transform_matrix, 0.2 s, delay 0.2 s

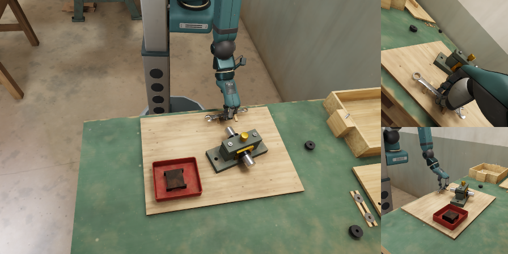R 180 -435 42, 0 -1 -100, 24 -97 1, 8, tips 14 33 125, 23 55 126, 4 56 125. Base. Camera -21 -971 725, 7 57 -82, 100 -4 7
matrix: 0.972 0.235 0.002 0.180 0.235 -0.972 -0.013 -0.435 -0.001 0.013 -1.000 0.042; gripper: 0.008; thumb: 0.014 0.033 0.125; index: 0.023 0.055 0.126; middle: 0.004 0.056 0.125
base: 0.000 0.000 0.000

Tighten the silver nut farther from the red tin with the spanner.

matrix: 0.972 0.234 0.000 0.180 0.234 -0.972 -0.013 -0.435 -0.003 0.013 -1.000 0.034; gripper: 0.000; thumb: 0.017 0.057 0.115; index: 0.020 0.039 0.119; middle: 0.004 0.049 0.122
